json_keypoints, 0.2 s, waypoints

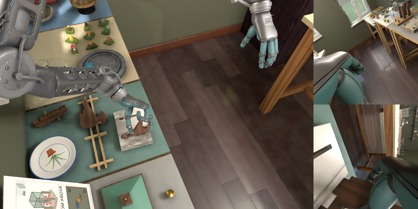R 245 -324 85, 44 -59 -67, 73 68 -12, 38, tips 15 10 124, 16 82 125, 6 45 63, -10 43 56. L 516 19 268, 0 -10 -100, -72 69 -7, 96, tips 15 12 123, 21 -106 124, 4 -106 125, -13 -107 122. Base. Camera 481 -668 837, -25 51 -82, 90 43 -1
{"right": {"points": [191.7, -253.1, 165.8, 223.4, -343.8, 88.3, 265.6, -304.7, 81.4], "thumb": [14.8, 10.3, 124.3], "index": [15.8, 81.5, 125.4], "middle": [6.2, 44.9, 62.8], "ring": [-10.1, 42.8, 55.5]}, "left": {"points": [515.7, 30.2, 387.8, 473.8, 58.4, 264.4, 557.8, -21.1, 272.2], "thumb": [15.0, 12.0, 123.1], "index": [21.1, -105.6, 124.2], "middle": [4.0, -106.2, 125.3], "ring": [-12.6, -106.9, 121.5]}, "base": [0.0, 0.0, 0.000]}

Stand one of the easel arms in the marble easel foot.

{"right": {"points": [179.0, -236.9, 152.7, 222.4, -330.4, 87.5, 254.3, -301.8, 82.1], "thumb": [15.8, 29.3, 122.3], "index": [16.5, 64.3, 123.3], "middle": [6.2, 45.0, 62.8], "ring": [-10.1, 42.0, 56.1]}, "left": {"points": [515.5, 30.2, 388.0, 473.7, 58.4, 264.7, 557.7, -21.2, 272.5]}, "base": [-0.2, 0.2, 0.000]}
